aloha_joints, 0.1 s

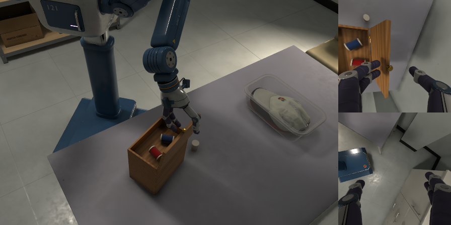R joints 172 10 102 2 -54 8, 539 -231 483, 25 18 -95, 95 -21 21, 126, tips 0 -75 146, 12 74 147, -12 74 147. L joints 158 44 93 -76 -57 -97, 555 555 361, 20 43 -88, 38 80 47, 62, tips 0 40 146, 12 -39 147, -12 -39 147. Torso joints 774. Camera 1106 563 1060, -65 -7 -76, -19 98 7
[2.754, 0.762, 1.631, -1.324, -0.997, -1.692, 0.49, 0.000, 0.040, 0.146, 0.012, -0.039, 0.147, -0.012, -0.039, 0.147, 2.997, 0.170, 1.782, 0.035, -0.950, 0.131, 1.00, 0.000, -0.075, 0.146, 0.012, 0.074, 0.147, -0.012, 0.074, 0.147, 0.774]

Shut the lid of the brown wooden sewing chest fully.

[2.743, 0.765, 1.639, -1.337, -0.986, -1.676, 0.37, 0.000, 0.028, 0.146, 0.012, -0.027, 0.147, -0.012, -0.027, 0.147, 2.996, 0.170, 1.781, 0.035, -0.950, 0.131, 1.00, 0.000, -0.075, 0.146, 0.012, 0.074, 0.147, -0.012, 0.074, 0.147, 0.774]
